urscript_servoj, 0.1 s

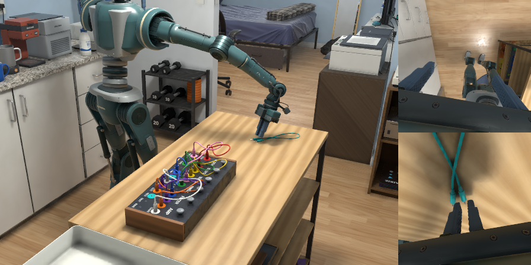R joints 63 78 -114 46 117 -72 -20, 214 -680 840, -35 12 -93, -32 -95 0, 13. L joints -21 126 52 116 -49 96 -129, 331 252 1266, 0 0 -100, 0 -100 0, 110. Torso joints 480. Base. Camera -1257 -1652 1621, 68 61 -41, 67 -74 1
servoj([1.1064, 1.3560, -1.9952, 0.8083, 2.0389, -1.2580, -0.3532]) # right
rq_move(225) # right
servoj([-0.3648, 2.1908, 0.9043, 2.0270, -0.8546, 1.6700, -2.2578]) # left
rq_move(0) # left
set_torso([0.480])
set_base([0.000, 0.000, 0.0000])

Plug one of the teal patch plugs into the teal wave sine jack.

servoj([1.0748, 1.3933, -1.9984, 0.8781, 2.0388, -1.2032, -0.3389]) # right
set_base([0.000, 0.000, -0.0001])
